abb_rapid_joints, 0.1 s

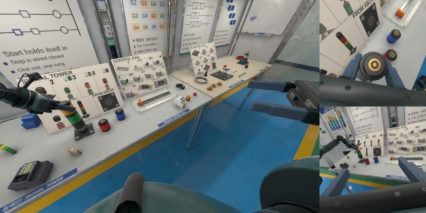R joints -44 47 80 140 -45 60 -32, 284 -295 343, 65 74 -14, 75 -66 -4, 110. L joints 56 64 -43 94 -90 68 -21, 558 319 175, 48 -44 -76, -67 -75 1, 49. Torso joints 352. Base. Camera 112 -18 489, 75 -15 -64, -19 -98 0
T_ROB_R: MoveAbsJ [-43.7,47.4,80.0,140.1,-44.6,59.7,-31.7], vmax, fine, tool0;
T_ROB_R: g_MoveTo 110.0;
T_ROB_L: MoveAbsJ [55.5,63.7,-42.7,93.6,-89.8,67.9,-20.7], vmax, fine, tool0;
T_ROB_L: g_MoveTo 49.0;
Set_torso [351.7];
Set_base [0.0,0.0,0.0];

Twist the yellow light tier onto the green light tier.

T_ROB_R: MoveAbsJ [-43.8,47.6,80.0,140.2,-44.8,59.4,-31.5], vmax, fine, tool0;
T_ROB_L: MoveAbsJ [58.6,59.0,-42.2,81.9,-80.7,77.9,-44.6], vmax, fine, tool0;
T_ROB_L: g_MoveTo 39.0;
Set_base [-0.1,0.1,0.0];
